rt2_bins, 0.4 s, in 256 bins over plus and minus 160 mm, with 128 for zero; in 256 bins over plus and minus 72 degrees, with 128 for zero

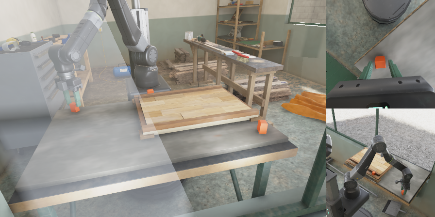R 347 -385 851, 0 0 -100, 59 81 0, 46. Base. Camera 1297 -157 1226, -88 18 -43, 22 97 -5

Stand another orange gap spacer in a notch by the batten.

0 128 128 127 128 128 128 254 128 128 128
